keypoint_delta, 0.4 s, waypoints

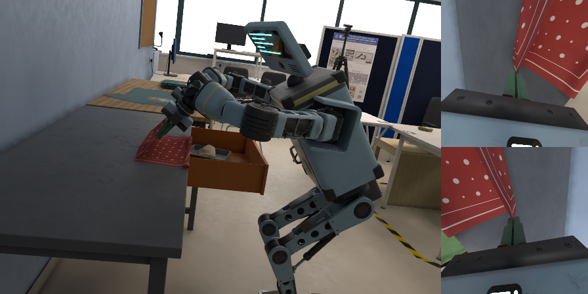R -197 339 1647, -61 79 -3, -79 -61 -2, 2. L -178 341 1260, -60 80 -1, 80 60 3, 2. Base. Camera 618, 4 27 96, 99 -13 0

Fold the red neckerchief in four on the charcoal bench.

R538546502492494500500499500 L540545502492495499500499500 B500500500
